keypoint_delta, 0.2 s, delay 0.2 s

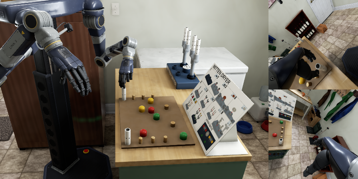R -201 386 732, 0 100 0, 86 0 -52, 96, tips 15 -12 123, 21 106 124, 4 106 125, -13 107 122, -28 104 102. L -55 637 1237, 1 100 0, 18 0 98, 36, tips 15 -21 125, 24 -73 125, 7 -72 125, -10 -40 66, -22 -39 60. Base. Camera 756, 0 48 88, 100 -1 0

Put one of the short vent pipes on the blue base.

R500500500 L499529500498501495500501504t500499500i500500500m500500500r500500500l500500500 B500500500
